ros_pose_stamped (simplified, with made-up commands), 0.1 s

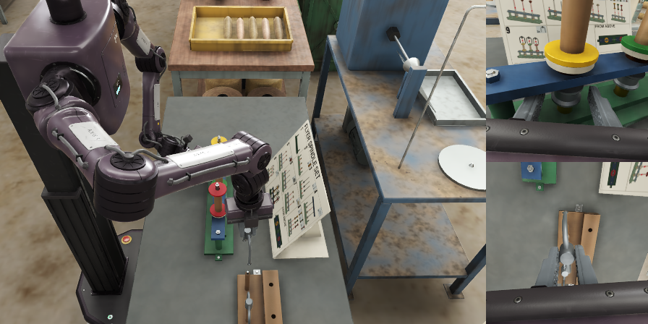R 466 -291 265, 0 0 -100, 99 15 0, 20. L 377 108 57, 89 -40 -24, -41 -91 0, 55. Base. Camera 424 -877 1124, 3 70 -72, 100 -3 2
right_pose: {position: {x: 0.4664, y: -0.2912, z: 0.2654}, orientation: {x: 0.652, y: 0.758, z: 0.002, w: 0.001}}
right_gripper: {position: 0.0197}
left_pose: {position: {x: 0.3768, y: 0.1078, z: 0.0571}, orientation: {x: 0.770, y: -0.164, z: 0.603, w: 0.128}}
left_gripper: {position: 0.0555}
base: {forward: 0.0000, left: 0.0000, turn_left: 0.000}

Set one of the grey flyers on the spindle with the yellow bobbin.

right_pose: {position: {x: 0.4594, y: -0.2579, z: 0.3073}, orientation: {x: 0.604, y: 0.797, z: 0.002, w: 0.000}}
right_gripper: {position: 0.0002}
left_pose: {position: {x: 0.3840, y: 0.1047, z: 0.0571}, orientation: {x: 0.770, y: -0.164, z: 0.603, w: 0.128}}
